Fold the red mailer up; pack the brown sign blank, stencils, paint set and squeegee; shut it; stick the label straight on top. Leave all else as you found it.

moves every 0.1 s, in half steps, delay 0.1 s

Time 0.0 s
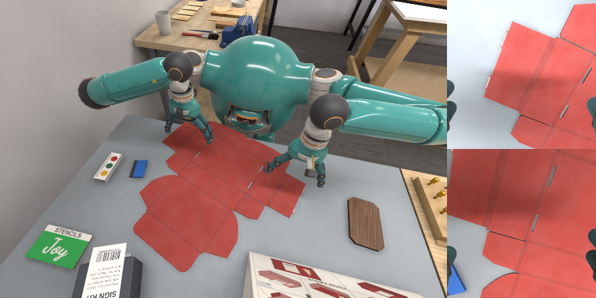C551 R476625369500600501597500476126t500425646i512574647m488574647e409595381 L555624329499600500403500524126t500575645i512426647m488426647e630578332

hold
R500496500 L500496500
R500486500e500486502 L500486500e497504494
R500474500e501472504 L500474500e495500493
R500464500498500500500e501462506 L500464500498500500500e493488495
R500454502e501456506 L500452500e493480497
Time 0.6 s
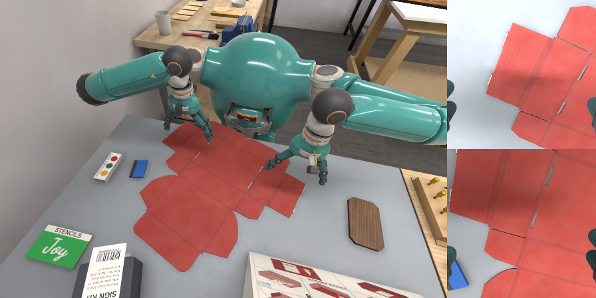C551 R476620369500600500597500476126t500425646i512574647m488574647e409590382 L555619329499600499403500524126t500575645i512426647m488426647e629577331

R500450502e503452506 L500448500e494474499
R500458500e503460506 L500460502e496476501
R500462498e501462508 L500462500e498474502
R500462500e502460510 L500462500e499468504
R500458502498500500500e502454512 L500458500498500500500e499464506
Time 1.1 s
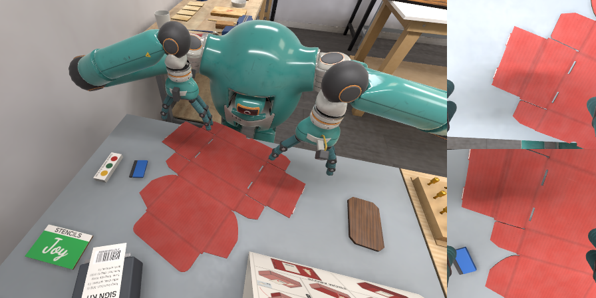C551 R476607369500600500597500476126t500425646i512574647m488574647e410578384 L555606329499600499403500524126t500575645i512426647m488426647e628569331

R500454502e502450514 L500454500e499460508
R500452500e503448516 L500452502e497458509
R500454500e503448518 L500454502e500456510
R500454500e503448518 L500454500e500456512
R500460500e503454518 L500460500e500460512
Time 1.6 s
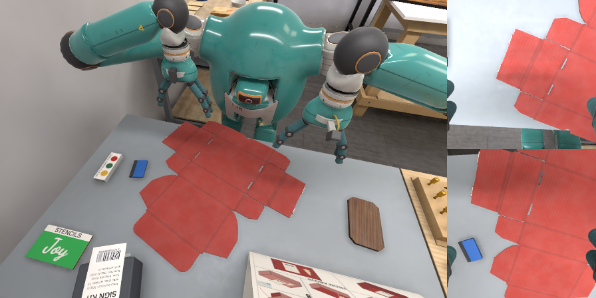C551 R476596369499600499597500476126t500425646i512574647m488574647e410566387 L555594329499600498403499524126t500575645i512426647m488426647e628560333

R500464500498500500500e503458518 L500464502e500464514
R502466500e505460519 L500466500498500500500e501466516
R502464502e506456523 L500464500e499462520
R500464500e507456527 L500464500500500500500e500462522
R498474500502500500500e507464529 L500474500502500500500e498468523
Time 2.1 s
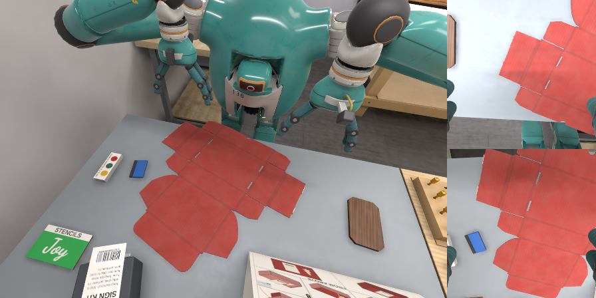C551 R476585369499600498597500476126t500425646i512574647m488574647e411554393 L555583329499600497403499524126t500575645i512426647m488426647e627549338

R498486498504500499500e509474529 L500488498504500499500e498478523
R499500496504500499500 L499504496504500499500e496496513
Le496506503
hold
L500492500
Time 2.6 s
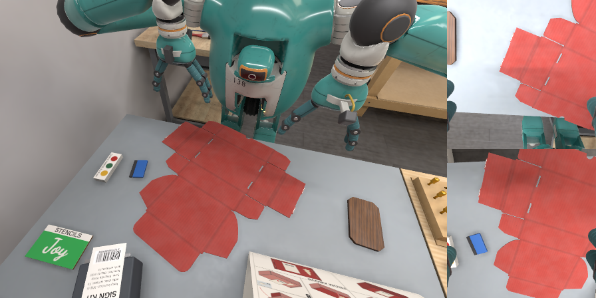C551 R476583368500600501597501476126t500425646i512574647m488574647e413549398 L555583329499600500403499524126t500575645i512426647m488426647e627545342

hold
hold
hold
hold
hold
hold
L500498500
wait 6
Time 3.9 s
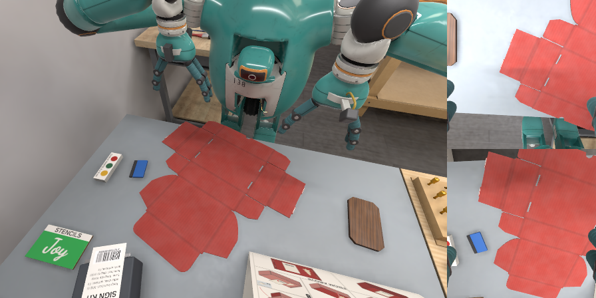C551 R476583369500600501597501476126t500425646i512574647m488574647e413549398 L555582329499600500403499524126t500575645i512426647m488426647e627545342

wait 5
R500500500
R500500498t500502500i500498500m500498500 L498500498t500497500i500503500m500503500
R494510475498500498500t500511500i500489500m500489500e498496500 L481508483496500501500t500489500i500511500m500511500e487490494
R488520441495500497500t500512500i500488500m500488500e498486502 L459520462488500500500t500488500i500512500m500512500e470486489
R481528412495500497500t500511500i500489500m500489500e503486495 L440532443484500501500t500489500i500511500m500511500e450502482
R478532394491500495500t500508499i500490499m500490499e512504484 L427536429480500503500t500492500i500511500m500511500
R477538386491500495500t500506500i500489500m500489500e516524475 L422542424478500504500t500494500i500504500m500504500
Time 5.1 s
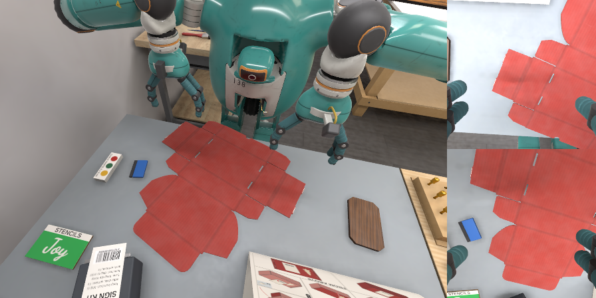C551 R473589351502600497597497476103t500439646i512559647m488559647e414547396 L543588317498599489403501524104t500561646i512441647m488441647e616545338

R477538384491500495500t500505500i500489500m500489500e521528470 L420542424476500504500t500495500i500504500m500504500
R477536384489500496500t500506500i500488500m500488500 L420540424476500504500t500504500
R477540386489500496500t500507500i500489496m500489496 L423542426476500504500t500496501i500508500m500508500
R479540386489500494500t500508500i500489492m500489492 L432534434478500504500t500498500i500502500m500502500
R479538388489500496500t500508500i500487485m500487485 L444528446482500503500t500494500i500503500m500503500
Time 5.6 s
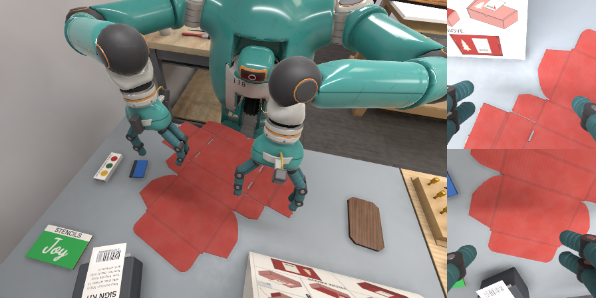C551 R467599322507599490597491477079t500447646i512543645m488543645e420553389 L524598298496596471403503524094t500558646i512447647m488447647e600550335

R482534402491500497500t500509497i500489487m500489487 L457522459486500502500t500485499i500509500m500509500
R485528419491500497500t500509493i500496493m500496493 L466516469490500504500t500500499i500498500m500498500
R490522439493500497500t500509491i500498497m500498497 L483510483492500503500
R492516453493500497500t500511487i500499499m500499499 L495504495496500501500
R497508472t500511494
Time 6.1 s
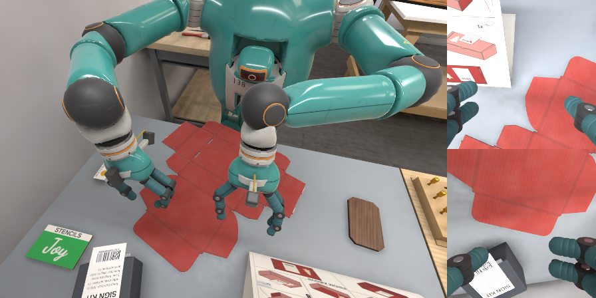C551 R463607299510598485596487477054t500461639i512532632m488532632e432558379 L515603289495593462403504523089t500553646i512447647m488447647e589553334

R500502490498500500500t500498500i500500499m500500499
Rt500499499i500500499m500500499
Rt500500496
Rt500504497i500497500m500497500
Rt500499500i500500501m500500501 B497503494
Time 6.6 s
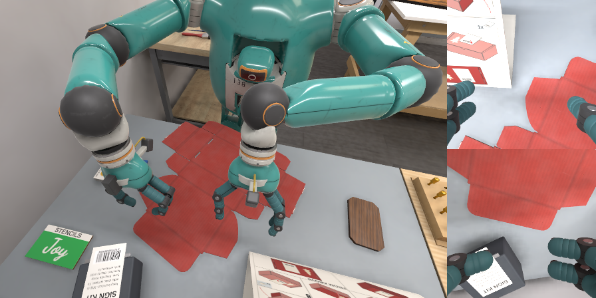C551 R462608297510598483596486478046t500467631i512531630m488531630e434559377 L515603289495592462403504523092t500555645i512446647m488446647e589553334

Rt500501499i500499500m500499500 B490510481
Rt500501498i500501500m500501500 B481518466
R505494505 L505496505 B474525454
B470530446
B468533440
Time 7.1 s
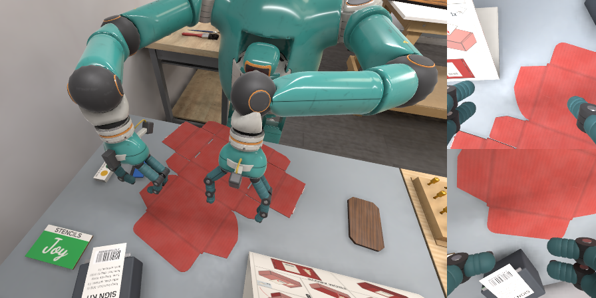C551 R457607313508598482593486467045t500468630i512530631m488530631e437559392 L509603299491592463406504534092t500555645i512446647m488446647e588553335

B468533440
B470530444
B474526451
B480520462
B488512477
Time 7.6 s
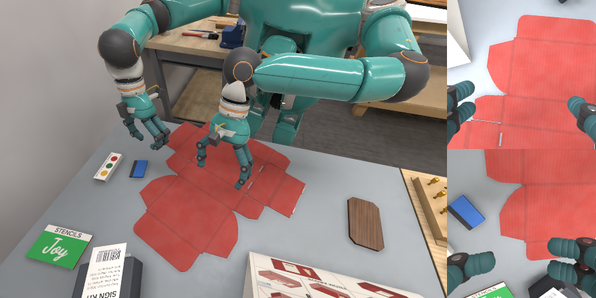C551 R454607344504598480584486448045t500468630i512530631m488530631e451559427 L501603320483592466415504553092t500555645i512446647m488446647e586553338

hold
hold
hold
hold
hold
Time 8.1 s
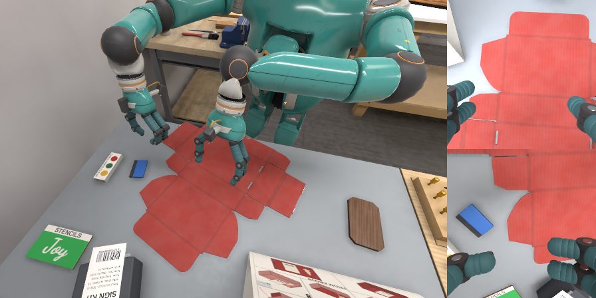C551 R453608347504598481583486446045t500468630i512530631m488530631e454559432 L500603321482593466417504555092t500555645i512446647m488446647e586553338

hold
hold
R498506498 L498506498
R492524487494500503500 L497532496498500500500
R484548474487498504500 L497564494
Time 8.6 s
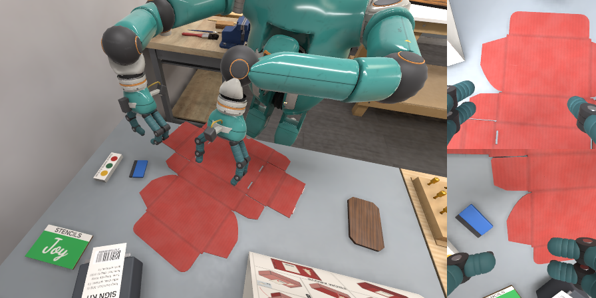C551 R453610346503598479583486446045t500468630i512530631m488530631e455560432 L500606321482592466417504555092t500555645i512446647m488446647e586554339

R476568467483498507500 L495586493498500502500
R473574462481500507500 L492592491496500503500
R473576462481500507500 L494594491496498503500
R473576462481498507500 L494594491496498503500
R473576462481498507500 L495586493496500503500
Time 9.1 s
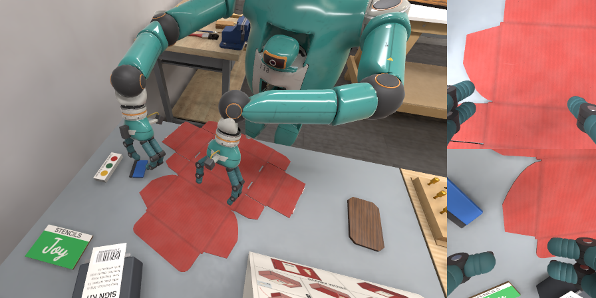C551 R446630336498593463585482450045t500468630i512530631m488530631e458572431 L498631319481591463416504554092t500555645i512446647m488446647e584567341

R476576464481500509500 L497574496
R481570473487500506500 L500560498
R489562484 L500544500
R494550491496500503500 L500522500
R499540496 L500508500
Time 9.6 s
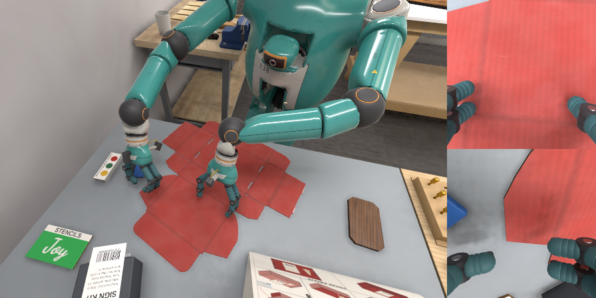C551 R442648329494589454586481452045t500468630i512530631m488530631e465581426 L498645318480591463416504554092t500555645i512446647m488446647e583575343

R500522500
hold
hold
hold
L500506500
L500512500
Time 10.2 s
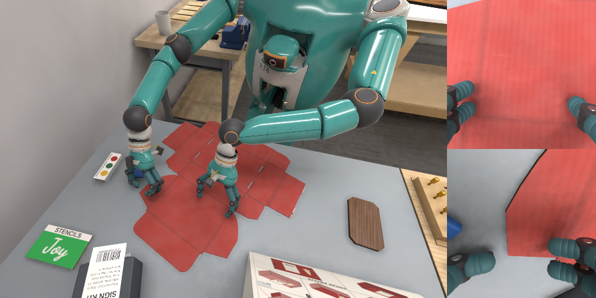C551 R442650329494589454586481452045t500468630i512530631m488530631e466582426 L498646318480591463416504554092t500555645i512446647m488446647e583575343

L500514500
L502520500
L502524500m500501500
L504528499t500502500m500502500
hold
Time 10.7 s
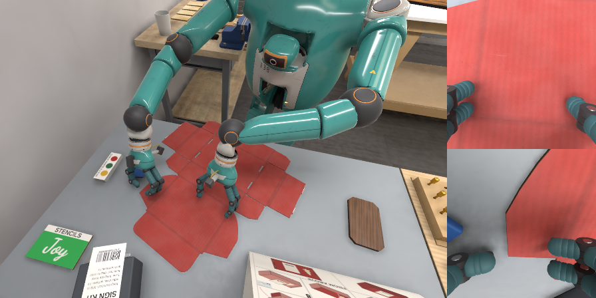C551 R442650330494589454586481452045t500468630i512530631m488530631e467582426 L497646318479590462416503555092t500554645i512446647m488444646e582576344

R497500496 Lm500503501
hold
Lt500503501m500504502
hold
R495500495 L504530499
R497506494 Lt500503501m500505502
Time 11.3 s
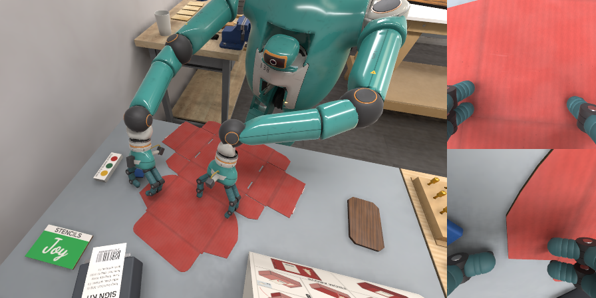C551 R442651330494589454586481452045t500468630i512530631m488530631e467582425 L498646318479590462416503555092t500554645i512446647m488444646e583576343

R497508496 L502528500
R497504496 Lt500504501
Lm500505502
Lt500504500
Lm500506502
L502530500
Lt500504500
Rt500499501
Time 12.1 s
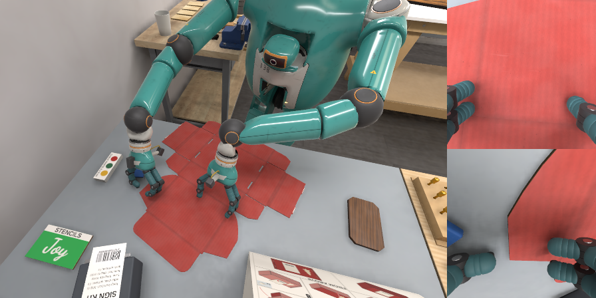C551 R442651330493589454586482452045t500469629i512530631m488530631e467583425 L498646318479590462416504555093t500555646i512446647m488445647e582576343

R501502494500500498500 Lt500504499m500506501
R503504491
R504504489502500498500 Lt500505499
R506504489
R509504490 Lt500504500
R509504490
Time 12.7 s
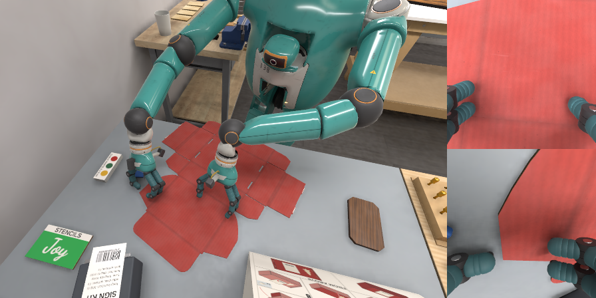C551 R443651328494589455586481452045t500468629i512530631m488530631e469582423 L498646318480590462416504554093t500556645i512446647m488446646e582576343

R509504490t500500501
R509504490
R507504491 Lt500504501
R509504490 Lm500506502
R498504498
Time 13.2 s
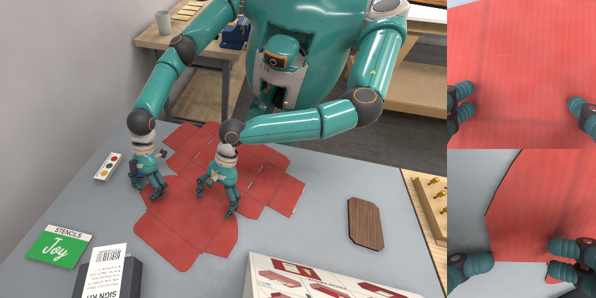C551 R445651327494589455586482452047t500466630i512530631m488530631e470582422 L498646318479590462416504555093t500555646i512446647m488445647e583576343

Rt500502500
Rt500502500
Rt500502500 Lm500506501
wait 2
R505508491
R510508488498500498500
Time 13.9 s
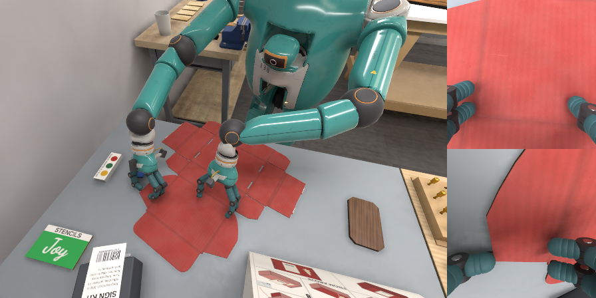C551 R445651327494589455586481452045t500468630i512530631m488530631e470582422 L498646318479590462416504555093t500555646i512446647m488446647e583576343

R511504490498498498500t500501500 L500532500t500504499
R507502491t500503500
R507496491t500504499
R507490491t500505499
R509484490t500506498 Lm500507501
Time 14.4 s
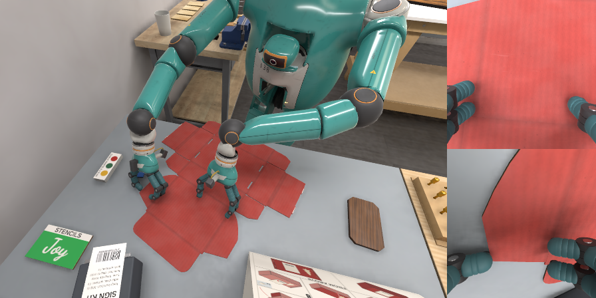C551 R445650327494589454586481452048t500465631i512530631m488530631e469582423 L498646318480590462416504554093t500555645i512446647m488445646e582576343

R510478488t500507498
R512480488
R514484486t500509497
R514486486
R516486485t500510497 Lm500507502
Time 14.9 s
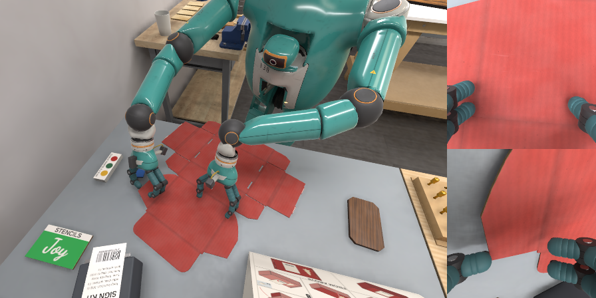C551 R446646326494589454586481452049t500465631i512530631m488530631e468580423 L498646318480590462416504554093t500556645i512446647m488445646e583576343

R518490485t500510497
R516494487 L500532502t500503501
R498508500t500510498
R478524514
R474534516 Lm500508502
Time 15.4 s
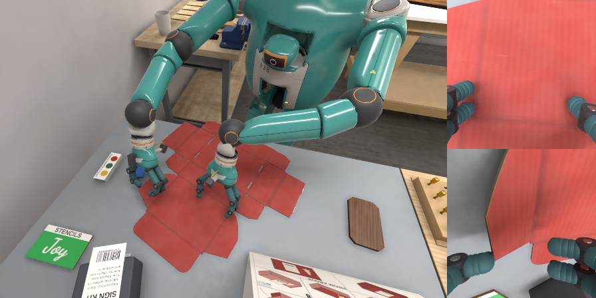C551 R446644326494589454586481453043t500471629i512530631m488530631e467580424 L498646318479590462416504554093t500555646i512446647m488445646e582576343

R477536510t500501500 Lt500504500
R486530502t500495501
R501524496t500494501 L502532500
R527516491t500495501
R545504490t500497501
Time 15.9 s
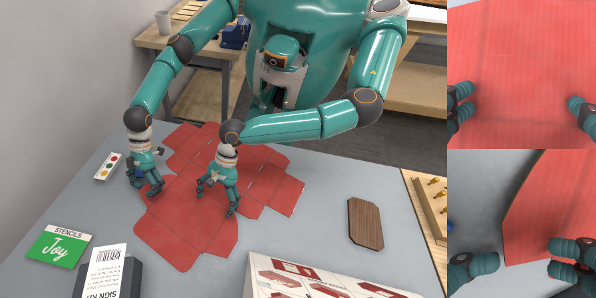C551 R443650328495588454586480453042t500472629i512530631m488530631e468582424 L498646318479590462416504554093t500555646i512446647m488445647e582576343

R539484489
R524468488
R521464482 Lm500508501
R527468477
R534474474t500502499
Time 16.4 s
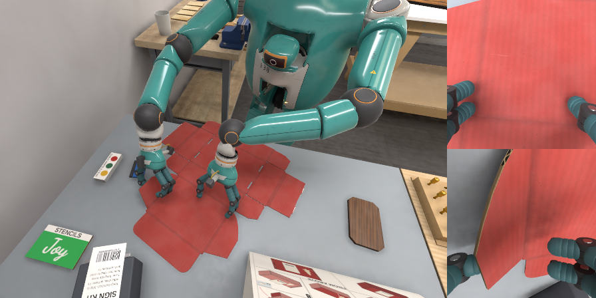C551 R453644325495588454586480453046t500467631i512530631m488530631e467581424 L498646318480590462416504554093t500555646i512446647m488446647e582576343

R538484471t500502498
R540496471t500503498
R539506469
R538518471
R534528474t500503499
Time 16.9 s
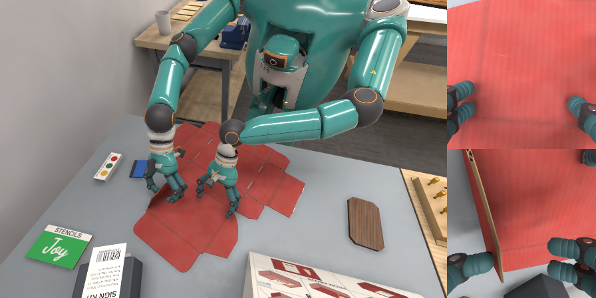C551 R464641318495588453586480453046t500467629i512530631m488530631e475579417 L498646318479590462416504554093t500556646i512446647m488446646e583576343

R527536477t500503499
R521536482
R512534488
R507528491
R503522493t500500501 Lt500503500
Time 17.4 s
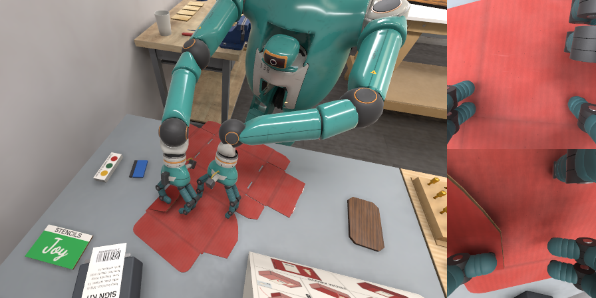C551 R470648314495588454586480453043t500470628i512530631m488530631e483581413 L498646318479590462416504554093t500556646i512446647m488446646e582576343

R499520496
hold
Rt500498503
Rt500498504
Rt500497504 Lt500502499
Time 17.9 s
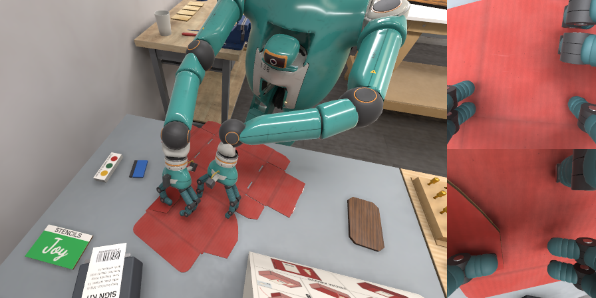C551 R470650313494588454586481453042t500471627i512530631m488530631e485581411 L498646318479590462416504554093t500556646i512446647m488446646e582576344

Rt500497505
Rt500496505 L500532502
R500514498t500496506 Lm500508502
R490494504t500496506
R478470512t500496505e449490525 Lt500502501
R459458521e437484533
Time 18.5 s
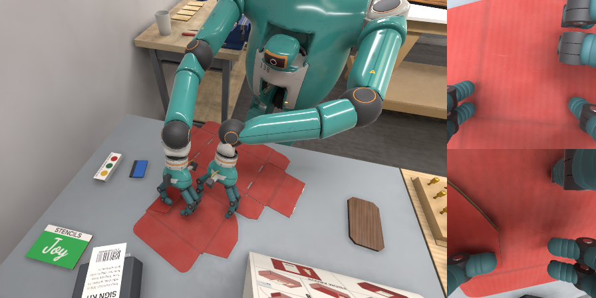C551 R471649314494589454586481453044t500469631i512530631m488530631e483581412 L498646318480590461416504554093t500556644i512446647m488446646e582576344

R452462528500500500500t500501499i500496500m500496500
R452492530501504506500t500504497
R453510524502506512500
R455522522504506513500t500503498
R457522521502506514500t500506499i500495500m500495500 L502528502
